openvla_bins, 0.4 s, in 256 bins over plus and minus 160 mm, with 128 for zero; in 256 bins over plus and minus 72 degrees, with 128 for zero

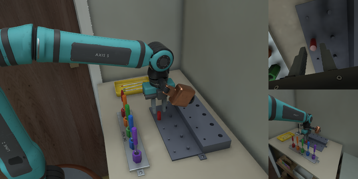R 96 76 836, 8 83 55, 98 -18 12, 28. Camera 597, -8 -83 -56

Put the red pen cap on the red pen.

129 145 139 128 128 128 64
